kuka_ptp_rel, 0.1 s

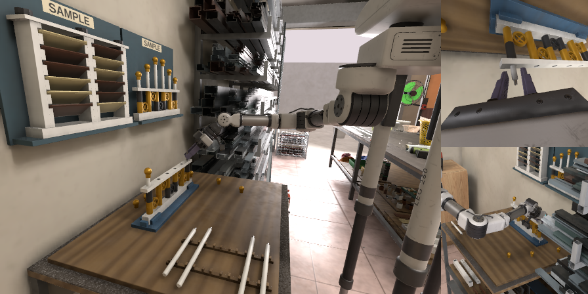R joints 80 77 -92 98 87 -46 -15, 824 -178 173, 62 35 -71, -49 87 0, 27. Torso joints 645. Base. Camera 448 700 447, 24 -94 -24, -96 -26 4

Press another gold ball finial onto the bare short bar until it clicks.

PTP_REL {A1 0.25, A2 0.06, A3 0.06, A4 0.25, A5 0.07, A6 -0.11, A7 -0.01}
